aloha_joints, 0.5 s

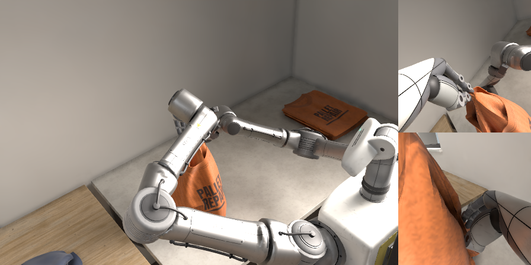R joints 67 15 -38 85 71 -68 43, 665 176 204, -39 51 -77, 80 60 0, 23, tips 15 31 134, 25 70 135, 6 70 135, -11 71 131. L joints 111 80 -80 121 90 -60 47, 616 192 418, 13 -6 -99, -90 41 -14, 0, tips 19 -50 132, 29 -61 138, 5 -45 131, -11 -51 131. Torso joints 646. Base. Camera -292 746 1195, 67 -44 -60, -60 -80 -8
[1.936, 1.397, -1.388, 2.103, 1.575, -1.053, 0.829, 0.00, 0.019, -0.050, 0.132, 0.029, -0.061, 0.138, 0.005, -0.045, 0.131, -0.011, -0.051, 0.131, 1.171, 0.263, -0.661, 1.484, 1.244, -1.183, 0.745, 0.22, 0.015, 0.031, 0.134, 0.025, 0.070, 0.135, 0.006, 0.070, 0.135, -0.011, 0.071, 0.131, 0.646, 0.000, 0.000, 0.000]

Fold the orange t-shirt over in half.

[1.936, 1.397, -1.387, 2.103, 1.576, -1.053, 0.829, 0.00, 0.023, -0.083, 0.113, 0.018, -0.030, 0.123, 0.005, -0.042, 0.129, -0.011, -0.051, 0.131, 1.175, 0.266, -0.681, 1.490, 1.244, -1.167, 0.759, 0.22, 0.015, 0.031, 0.135, 0.025, 0.070, 0.135, 0.007, 0.070, 0.135, -0.011, 0.070, 0.131, 0.646, 0.000, 0.000, 0.000]
